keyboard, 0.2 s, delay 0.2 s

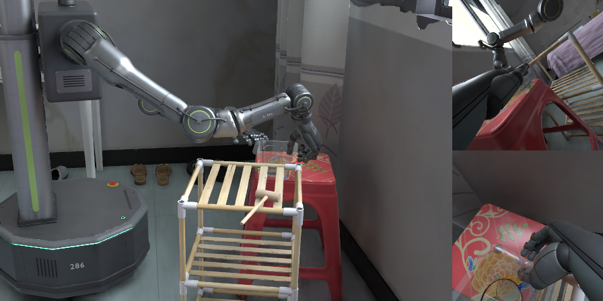R 248 665 1759, -42 82 39, 89 46 -2, 24, tips 18 35 148, 28 76 150, 7 77 149, -12 48 79, -25 47 71. L 81 762 1952, 21 79 -57, -28 61 74, 35, tips 66 -123 88, 32 -171 115, 5 -182 121, -21 -173 116, -48 -146 101. Camera 1205, 0 35 94, 100 -1 0

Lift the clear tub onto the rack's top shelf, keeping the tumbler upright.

R> a2 x11 thumb 0 -3 0 index 0 -5 0 middle 0 -4 0 L> r1 s3 x1
